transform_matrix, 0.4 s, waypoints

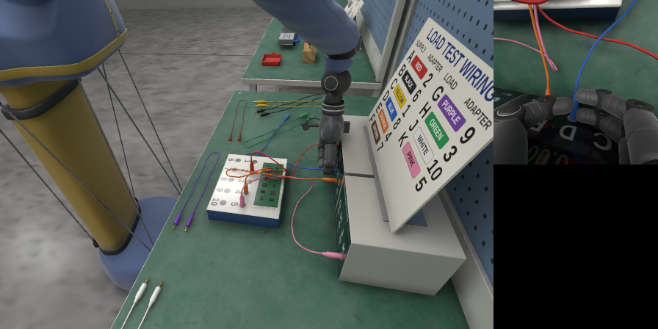R 842 -272 850, -1 -24 -97, 16 96 -24, 3, tips 0 -15 159, 15 9 160, -15 11 161. Base. Camera 640 -906 1416, -5 76 -65, 100 2 -5
matrix: -0.988 0.157 -0.009 0.842 0.154 0.958 -0.241 -0.272 -0.029 -0.239 -0.971 0.850; gripper: 0.003; thumb: 0.000 -0.015 0.159; index: 0.015 0.009 0.160; middle: -0.015 0.011 0.161
base: 0.000 0.000 0.000

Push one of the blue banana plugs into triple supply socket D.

matrix: -0.988 0.156 -0.006 0.844 0.153 0.958 -0.241 -0.273 -0.032 -0.239 -0.970 0.850; gripper: 0.000; thumb: 0.000 -0.002 0.151; index: 0.015 0.000 0.154; middle: -0.015 0.000 0.154
